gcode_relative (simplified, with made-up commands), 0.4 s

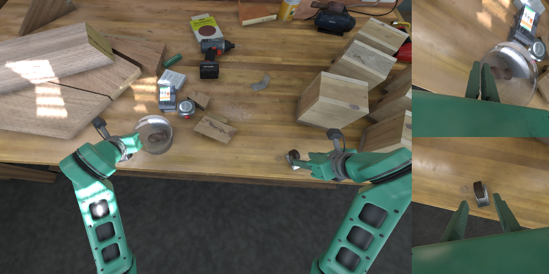R 322 -360 61, 36 5 -93, 18 -98 1, 52. L 523 189 68, 61 -10 -78, 0 -99 12, 6. Base. Head -12 68. Camera 256 -12 597, 37 -8 -93, -20 -98 0

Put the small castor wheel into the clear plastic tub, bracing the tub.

T1 G91 G1 X11.5 Y1.0 Z-31.8 A0.0 B0.0 C0.5 S51.6
T2 G91 G1 X0.0 Y0.0 Z0.0 A0.0 B0.0 C0.0 S3.8
